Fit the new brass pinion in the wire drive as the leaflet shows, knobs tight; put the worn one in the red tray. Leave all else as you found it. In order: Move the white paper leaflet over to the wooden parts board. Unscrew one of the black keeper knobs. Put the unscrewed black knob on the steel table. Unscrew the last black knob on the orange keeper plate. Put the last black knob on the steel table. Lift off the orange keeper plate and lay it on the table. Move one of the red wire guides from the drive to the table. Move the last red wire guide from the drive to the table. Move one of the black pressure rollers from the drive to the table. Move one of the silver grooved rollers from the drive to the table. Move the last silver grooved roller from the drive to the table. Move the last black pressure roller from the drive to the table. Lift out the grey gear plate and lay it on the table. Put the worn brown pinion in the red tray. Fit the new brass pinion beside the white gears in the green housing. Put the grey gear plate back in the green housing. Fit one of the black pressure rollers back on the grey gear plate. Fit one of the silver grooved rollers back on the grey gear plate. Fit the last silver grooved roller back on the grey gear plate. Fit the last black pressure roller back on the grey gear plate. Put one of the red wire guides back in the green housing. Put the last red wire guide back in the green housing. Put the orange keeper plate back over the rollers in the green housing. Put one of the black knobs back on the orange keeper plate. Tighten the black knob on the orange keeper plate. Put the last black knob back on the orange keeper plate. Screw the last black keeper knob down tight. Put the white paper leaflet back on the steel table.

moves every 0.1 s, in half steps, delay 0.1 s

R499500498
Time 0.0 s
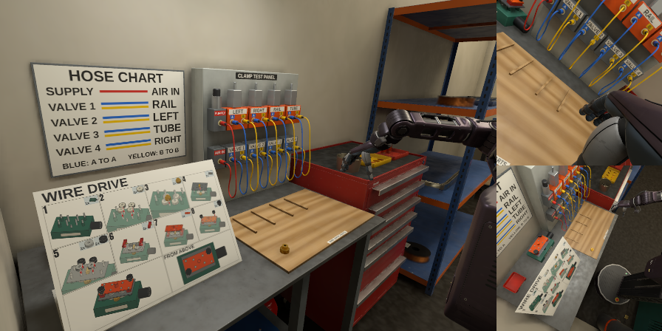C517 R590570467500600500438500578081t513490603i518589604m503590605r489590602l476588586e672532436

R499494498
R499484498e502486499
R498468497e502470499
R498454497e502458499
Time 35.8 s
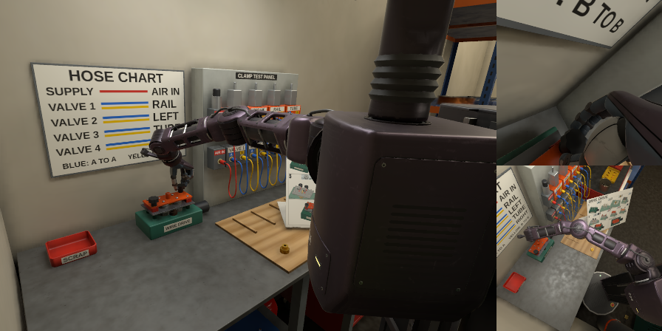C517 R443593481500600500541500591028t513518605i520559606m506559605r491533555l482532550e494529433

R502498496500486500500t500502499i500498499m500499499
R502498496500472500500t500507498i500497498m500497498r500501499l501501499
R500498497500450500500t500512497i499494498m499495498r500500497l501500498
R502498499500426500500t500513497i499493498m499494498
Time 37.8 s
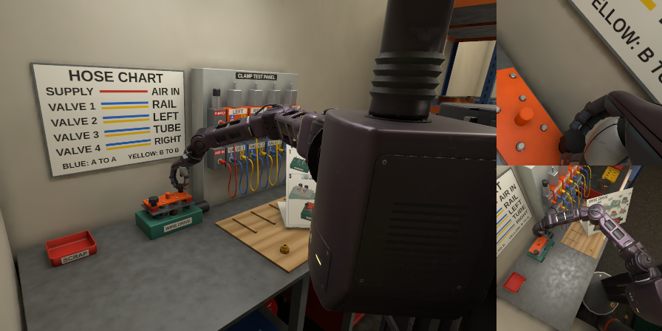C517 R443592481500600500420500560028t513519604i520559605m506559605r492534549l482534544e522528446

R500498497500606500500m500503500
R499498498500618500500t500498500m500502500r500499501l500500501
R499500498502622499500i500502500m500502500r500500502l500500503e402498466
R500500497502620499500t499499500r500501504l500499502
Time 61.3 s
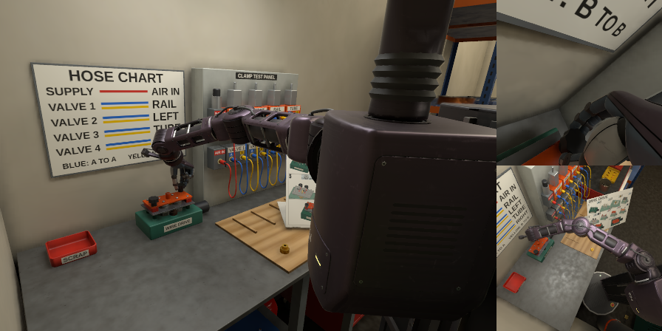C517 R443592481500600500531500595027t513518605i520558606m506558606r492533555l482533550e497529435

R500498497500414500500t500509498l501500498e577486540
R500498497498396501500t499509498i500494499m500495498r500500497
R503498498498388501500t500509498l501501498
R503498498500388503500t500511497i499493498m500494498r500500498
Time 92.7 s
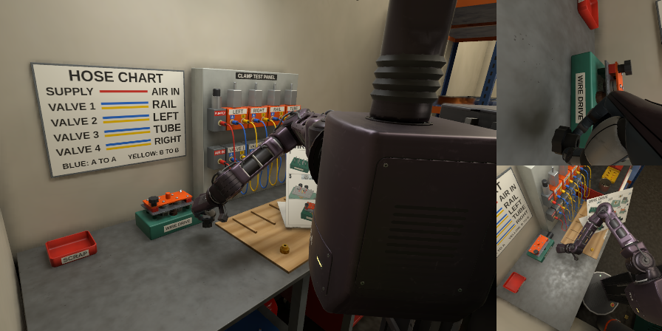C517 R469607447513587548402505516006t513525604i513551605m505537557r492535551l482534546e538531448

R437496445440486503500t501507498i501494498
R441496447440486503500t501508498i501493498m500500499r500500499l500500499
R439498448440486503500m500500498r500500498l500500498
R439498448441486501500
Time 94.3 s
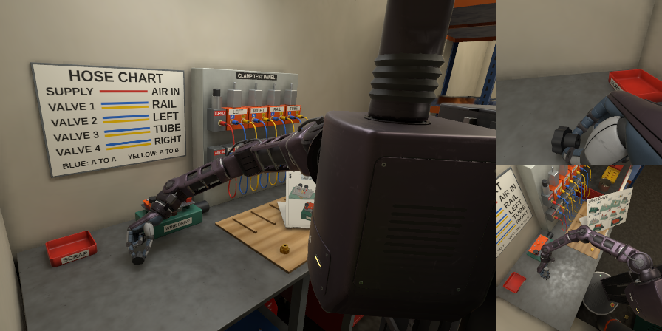C517 R431615411513576437402500480006t513526604i513551605m505538555r491536549l482534544e505552435

hold
hold
R500506497
R500512497
R500514497
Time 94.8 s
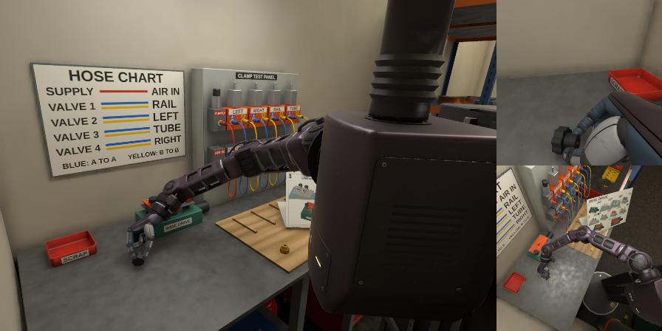C517 R431616411513577437402500480006t513526604i513551605m505538555r491536549l482534544e505552435

R502510499e501516494
R502506499e504516495
R502506499e502514496
R500506497e501512494
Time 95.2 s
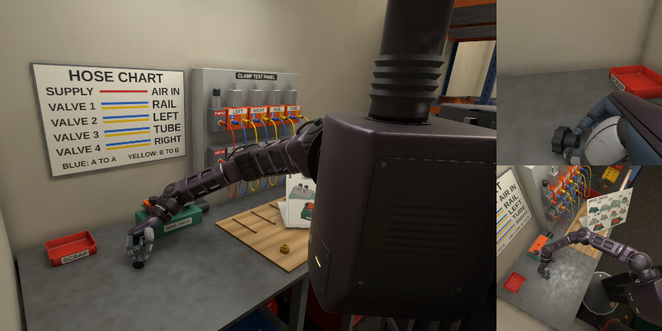C517 R430618411513577437402500480006t513526604i513551605m505538555r491536549l482534544e505555434

R500506497
hold
hold
hold
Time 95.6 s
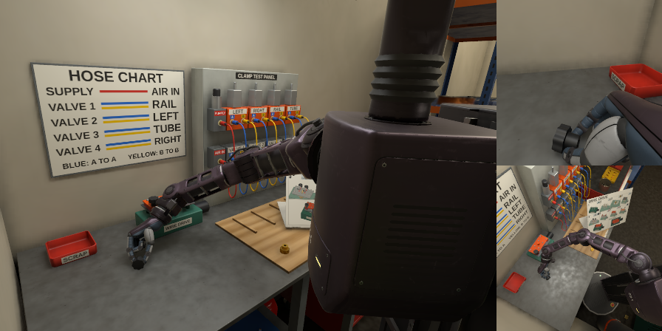C517 R430619411513577437402500480006t513526604i513551605m505538555r491536549l482534544e505556433

Rt501504499i501496499
Rt500499500i500499500
Rt500498500i500502500
Rt500496500i500504500
Rt500490500i500512500m500500502r500500501l500500501
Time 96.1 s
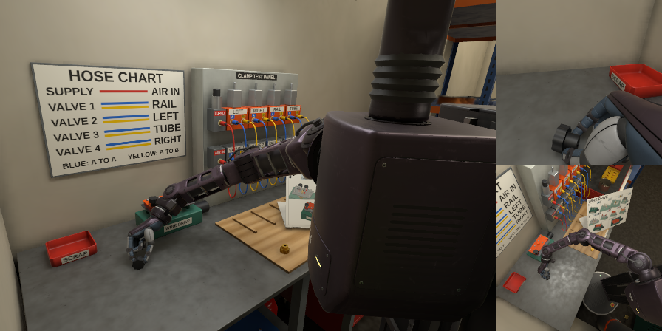C517 R430619411513577437402500480008t513524604i513552605m505538555r491536549l482534544e505556433

Rt500488500i500514500m500499504l500500502
Rt500491500i499511500m500500503r501497503l500500503
Rm500500505r500498503
Rm500499504r500499502l500500502
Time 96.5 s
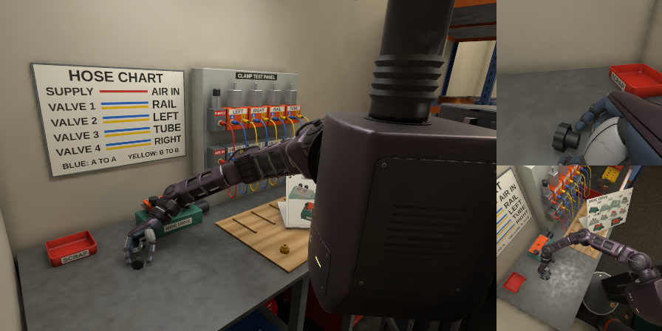C517 R430619411513577437402500480025t513514604i513565605m505537558r491535550l482534546e505556433

Rm500499504r500500502
R503492498r500500502l500500501
R503480498l500500501
R500472497508500501500r500500502e515488514
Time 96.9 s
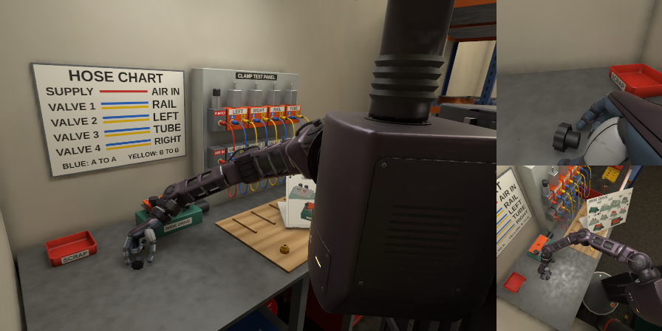C517 R430619411513577437402500480027t513512604i513566605m505536562r492533553l481534548e505556433

R501472494521500504500
R502476493536500508500l501499502
R503480490550498510500
R504484489557498513500l501500501
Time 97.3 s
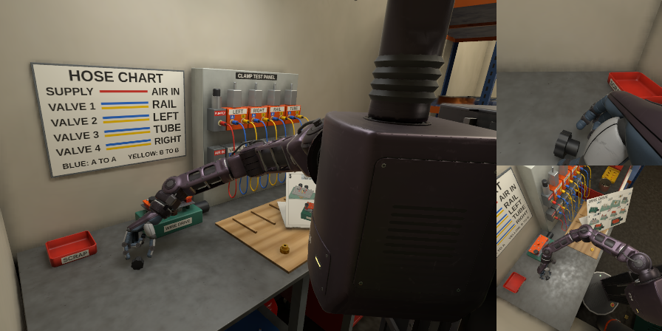C517 R430614411511584447402500480027t513512604i512566605m505536562r492533555l482534549e509551437

R503486488557498513500l500499500
R505490486557498513500
R504492485557498513500
R504492485557498513500
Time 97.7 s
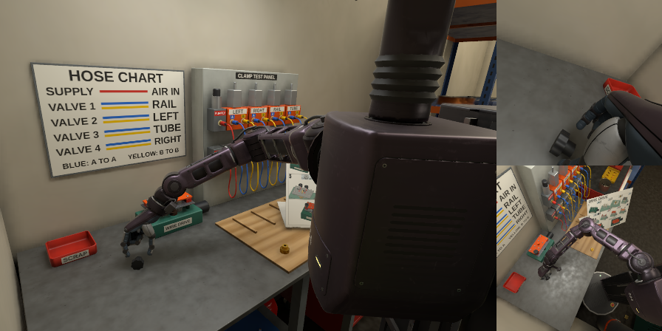C517 R431612410504599483402500478027t513512604i512566605m505536562r492533555l482533550e510542440

R501494484558498514500l500501500
R501496484561500515500
R501496484562500513500
R502496483562500513500
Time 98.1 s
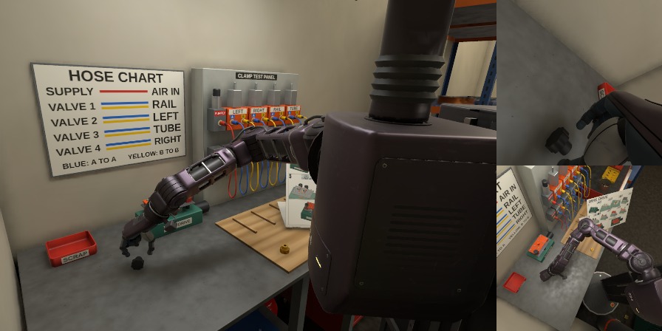C517 R431611409495597522403500477027t513512604i512566605m505536562r492533555l482533550e508543439

R501498482560498513500e459524471
R504500482554498512500e459518471
R502500489533498508500
R501498494
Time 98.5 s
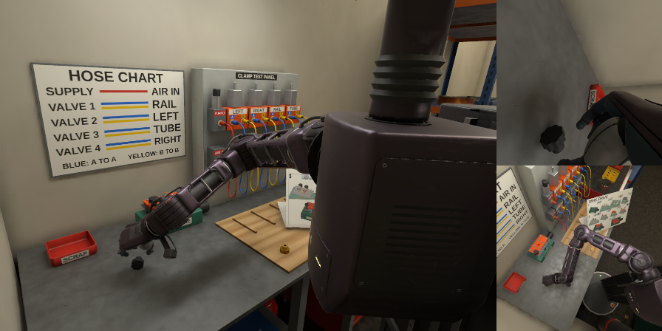C517 R431611407486580558403500477027t513512604i512566605m505536562r492533555l482533550e501548434

R502498499503500500500
hold
hold
R499508498506500501500
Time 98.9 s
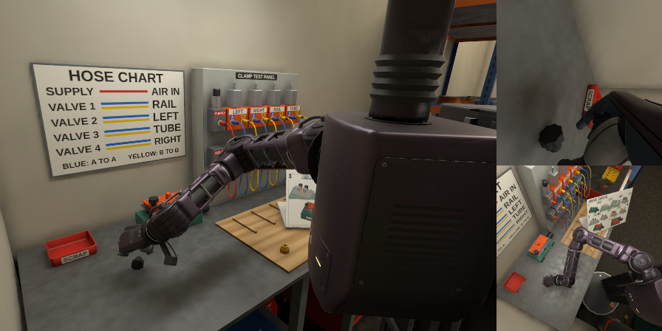C517 R431610406485577562403500477027t513512604i512566605m505536562r492533555l482533550e499548433

R498518497511502502500
R496528495518502504500
R497534492521502504500
R499530496521502504500
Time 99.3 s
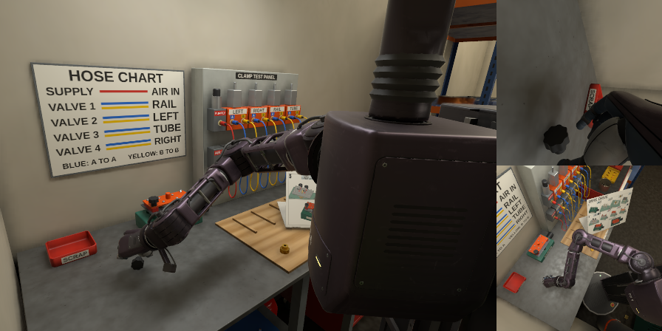C517 R431613406484572567403500477027t513512604i512566605m505536562r492533555l482533550e497551431

R500524497515502504500
R502512499
hold
R502500499
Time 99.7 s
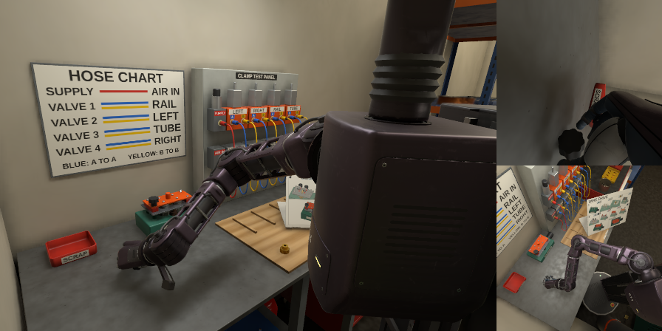C517 R430618406483564575402500478027t513512604i512566605m505536562r492533555l482533550e495556427

hold
hold
Rt500505500i500495500
hold
Rt500505500i500495500
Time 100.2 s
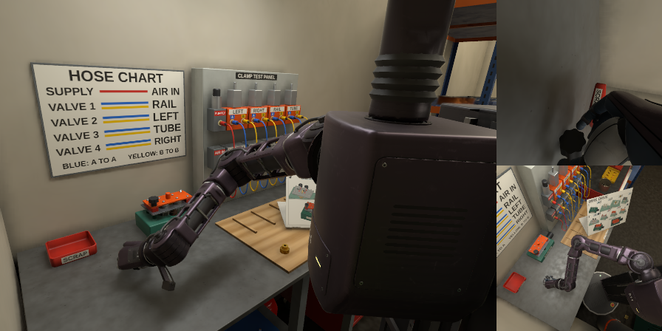C517 R431618406483565575402500478024t513514604i512564605m505536562r492533555l482533550e495556427

Rt500504500i500494500
Rt500504500
Rt500504500
Rt500504499i501495499
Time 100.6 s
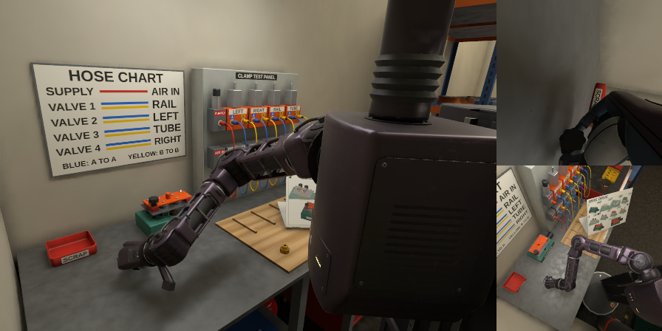C517 R431618406483565575402500478017t513518605i512559606m505536562r492533555l482533550e495556427

Rt500507499i501492498m500500497r500500498l501500498
R500496497500502500500
R502486499494504502500t500508498i501492498r500500497
R502476499482508506500m500500497l500500498
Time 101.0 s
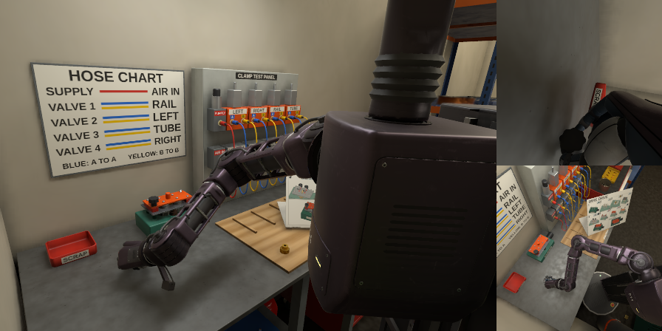C517 R430618406484565574402500479016t513519605i513558605m505536560r492533553l482533548e495556427

R503472500464516509500r500500498l500500498
R504472502451522511500t501508499m500500497r500500498e527476530
R506476505447524512500m500500497r500500498l500500498e531474532
R506478505445524513500
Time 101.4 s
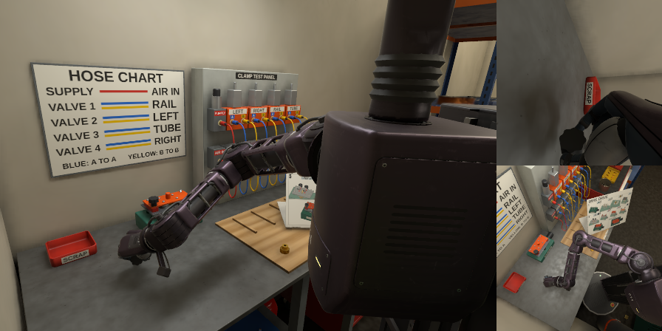C517 R431613406487581557401490492016t513519604i513558605m505536557r492533551l482533546e498553431

R509482506444524515500
R512484506444526515500m500501499r500501499l500501499
R515488506442526513500
R515490506442524513500
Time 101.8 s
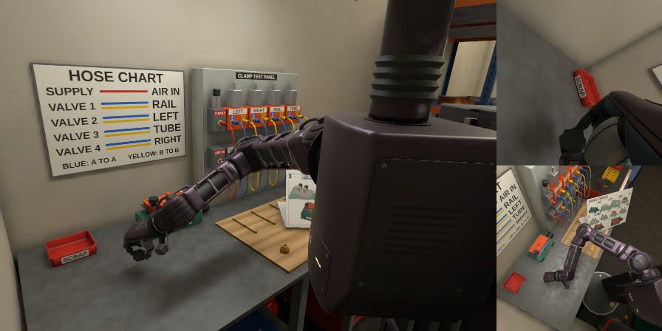C517 R433611407486596525403482514016t513519605i513558605m505537555r492534550l482534545e506549437

R518494507445524513500
R518498507445524513500r500501499l500500499
R518502507445524513500
R518506507444526515500
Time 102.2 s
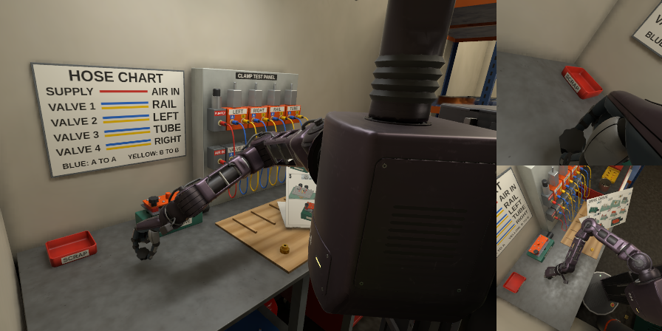C517 R436610407479597490409484537016t513519605i513558605m505537554r492535549l482534544e515547441

R516512505444526515500
R514516505445524513500
R510520503450522513500
R506518501457518509500
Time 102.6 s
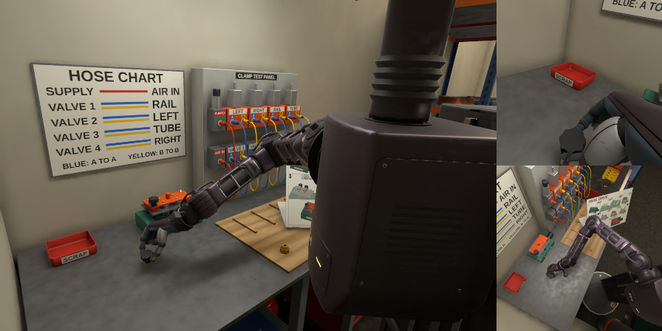C517 R438612408466585460418494556016t513519605i513558605m505537554r492535548l482534544e523546443

R503512500475510506500
R502504499491504502500
hold
hold
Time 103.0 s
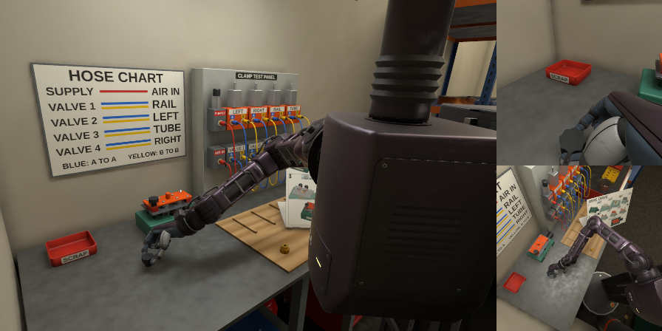C517 R439614408460577450422500562016t513519605i513558605m505537554r492535548l482534544e526548443

hold
R500502500
R500506500e494498499
R499510498
R500510497
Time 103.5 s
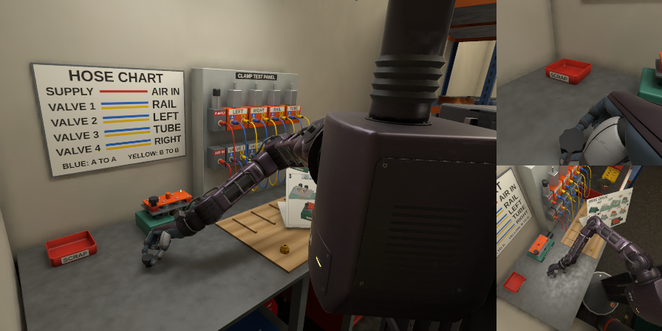C517 R438615408460577450422500562016t513519605i513558605m505537554r492535548l482534544e525548443

R500512497
R500512497
R500508497
hold
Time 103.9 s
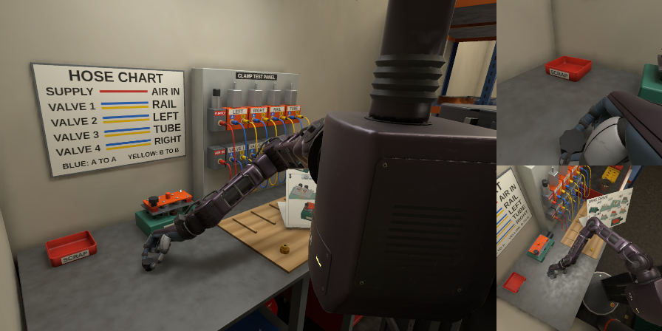C517 R438617407460577450422500562016t513519605i513558605m505537554r492535548l482534544e525550443

hold
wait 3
Ri500494499r500501500
Rt500503500i500497500
R500500500t500499500i500501500r500499500
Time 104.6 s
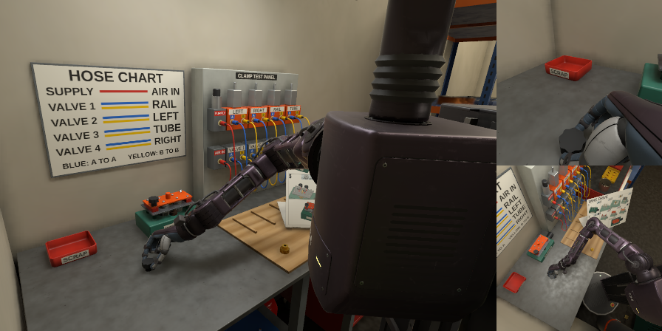C517 R438617407460577450422500562016t513519605i513558605m505537554r492535548l482534544e525550443

Rt500497500i501502500r500499500
Rt500495500i500504500
Rt500492500i500509500m500499503r500500502l500500501
Rt500494500i500507500m500500505r500499503
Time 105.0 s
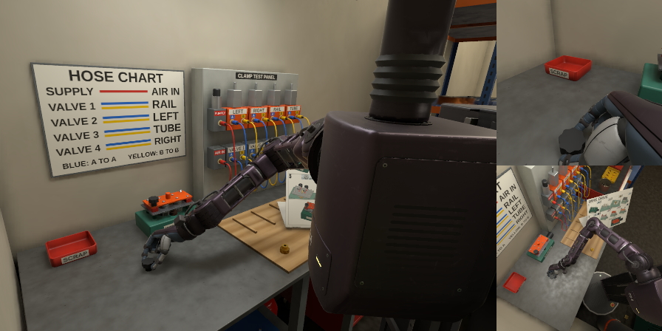C517 R438617408460577450422500562019t513517605i513559605m505537554r492535548l482534544e525550443

Ri500505500m500499506l501499504
Rt500499500m500500505l500500503
Rr500500502l500500503
R500498497m500500502l500500502
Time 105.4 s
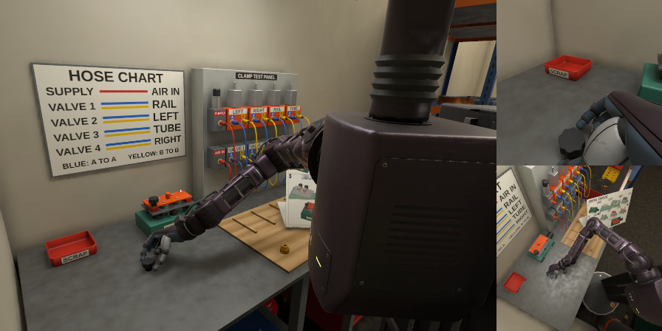C517 R438618408460577450422500562029t513511605i513567605m505536560r492534551l482533547e525550443

R500488497
R500472497r500500503l501499502
R499450498502504496500r500500502l500500501
R498430497507510490500l500500501
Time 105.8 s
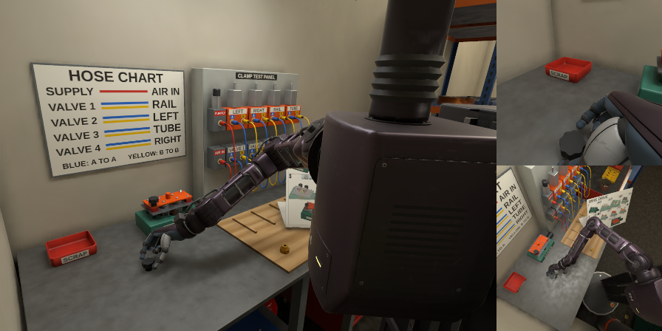C517 R438615408460577450422500562029t513510605i513567605m505536562r492534553l482533549e525549443

R495416504514516482500r500500501l500500501
R496410511518522477500
R491418532521524472500
R485432554523526468500
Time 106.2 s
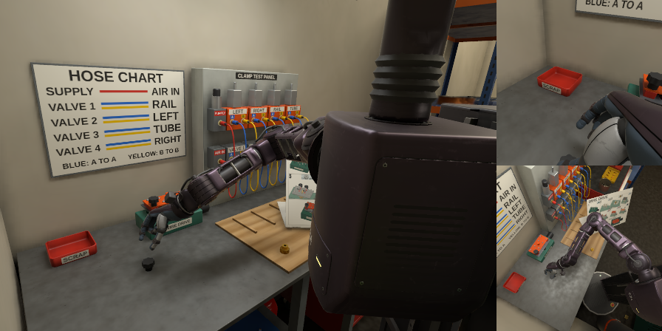C517 R438602409463583458427502568029t513510605i513567605m505536562r492534555l482533550e524541445

R477444577525530464500
R474452589527532463500
R474460586525530464500e445484486
R478468574521524472500e445464486
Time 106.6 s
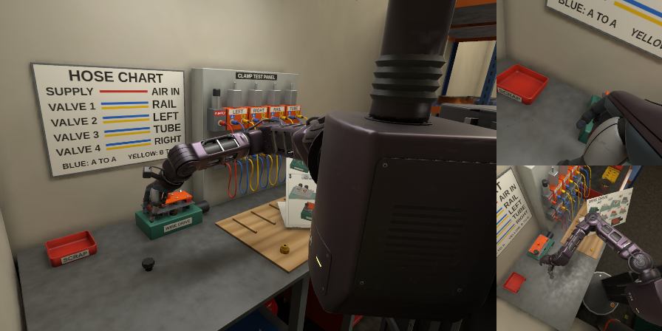C517 R435589424479596481445505583029t513510605i513567605m505536562r492534555l482533550e517539444

R481472564518522477500e452440489
R484474559516518481500e456438488
R487474557515516484500
R489478546512510489500
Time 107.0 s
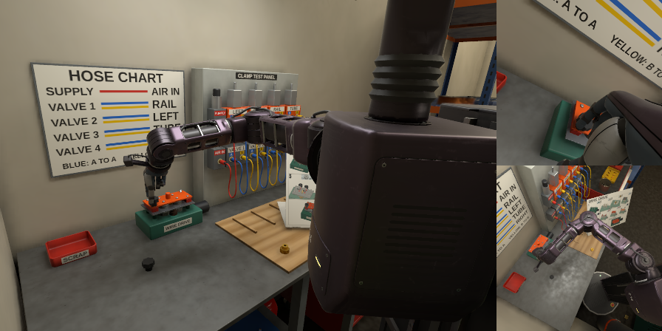C517 R431584438495600494458503591029t513510605i513567605m505536562r492534555l482533550e508529441

R493484530507506492500
R496490515
Re498486497
hold
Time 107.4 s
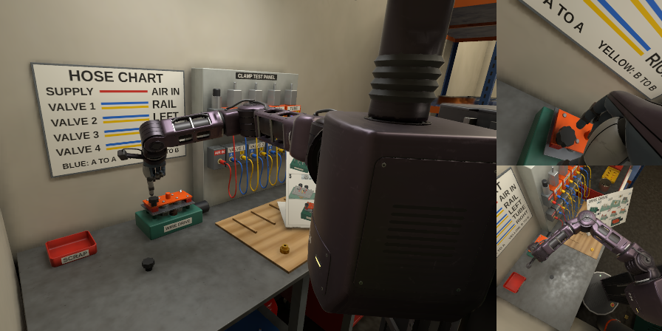C517 R429580445501600500463501593029t513510605i513567605m505536562r492534555l482533550e504526439

hold
hold
Ri500502500m500500501
Rt499495501i501508501m499501512
Rt499487500i504515500m498513530
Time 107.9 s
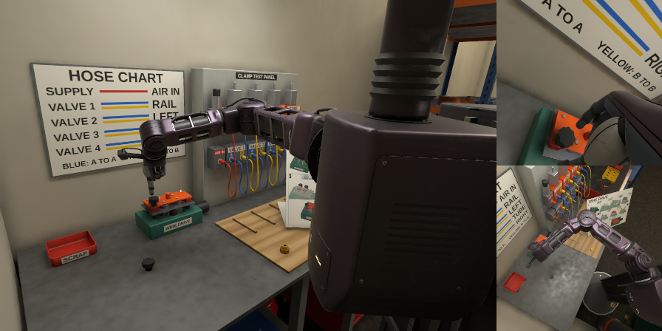C517 R429580445500600500463500593029t513510605i513568605m505536562r492534555l482533550e504524439

Rt500482499i505518499m499540540
Rt500484498i506514498m501551531
Rm501538514
Ri502503499m501522501
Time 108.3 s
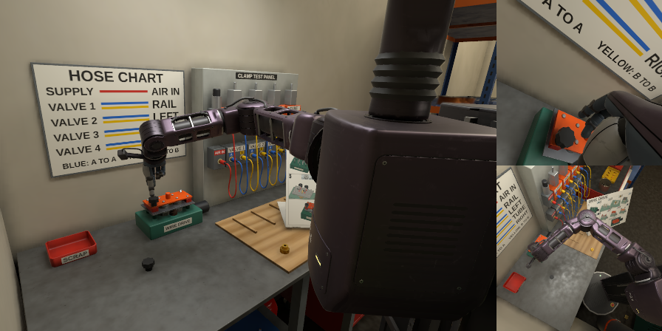C517 R429580445500600500463500593071t513494604i518586605m504568604r492534555l482533550e504524439

hold
Rt500501500i500499500m500501500
R500504503500514500500t500511501i500485501m500487500
R498512511500534500500t500515501i500485501m500487500e467476479
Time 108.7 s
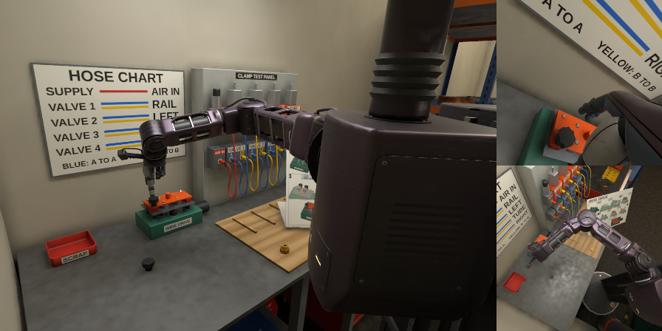C517 R429580445500600500463500593081t512490603i520589604m505589605r492534555l482533550e504524439

R496518518500556500500t500514501i500487501m500488500e444460465
R495516524503570500500t500512500i500490500m500489500e430454450
R495520524502578499500t500506500i500495500m500495500e422474438
R497522522502580499500t500505500m500495500e417490429
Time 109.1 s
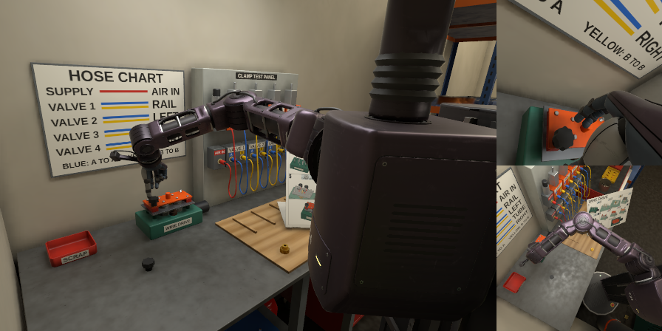C517 R429584449500600499495501600054t513506605i520572606m505573605r492534555l482533550e494519433

R498526514501566502500t500503500m500499500e429508438
R498526507501546502500t500507500i500498500m500497500r500500498l500500498e454522455
R501526502501526502500t500502500i500498500m500499500r499500500l500500499e474526475
R504522499502510499500t500506499i500495499m500496499r500500498l500500498e486518485
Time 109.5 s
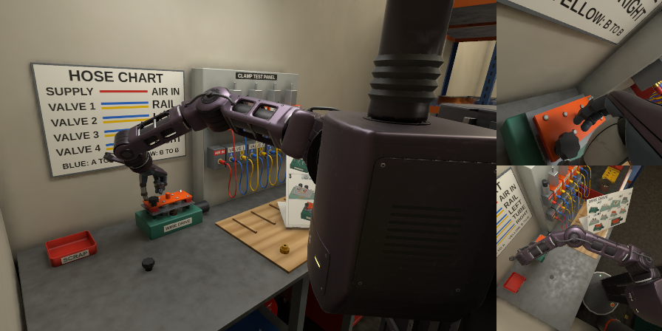C517 R428589452500600499537501593046t513511605i520569605m505569605r492534555l482533550e481519421

R503514498t500497500i500499500m501500500r500500501l500500501e494514495
Rt500497500e499506498
R502500499500500500500
Ri500501500
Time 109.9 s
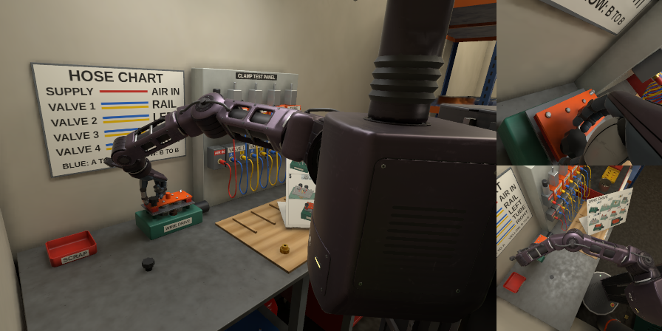C517 R428593452500600500544500590042t513513605i520567605m505567605r492534555l482533550e479522420

hold
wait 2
R505496496
hold
hold
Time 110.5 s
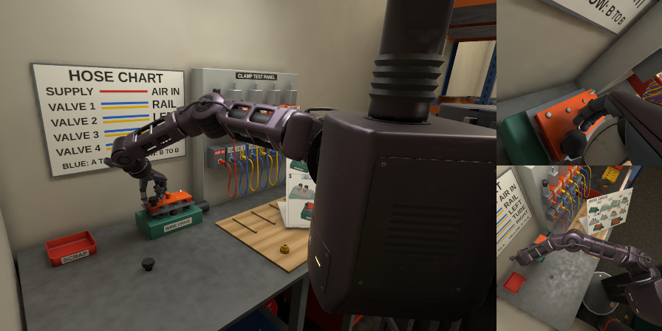C517 R428593452500600500544500590044t512511605i520568605m506568605r492534555l482533550e479522420

hold
Rt500505500i500495500m500495500
hold
R503498498t500505500i500495500m500495500
Rt500505500i500495500m500495500
